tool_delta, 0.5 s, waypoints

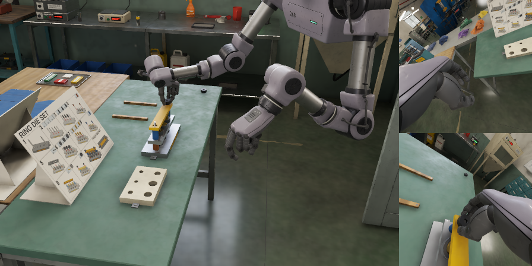R -136 717 1600, -1 100 1, 49 0 87, 26, tips 15 27 124, 22 67 125, 5 68 126, -12 43 55, -28 40 51. L 127 555 904, 0 100 0, 94 0 35, 36, tips 15 -21 124, 23 -72 125, 5 -72 126, -11 -40 66, -27 -37 59. Base. Camera 869, 1 48 88, 100 -2 0

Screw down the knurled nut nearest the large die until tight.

R499500498500500415505t499497500i500503500m500503500r500499501l500500500 L500500500500500500501t500500500i500501500m500500500r500500500l500500500 B500500500
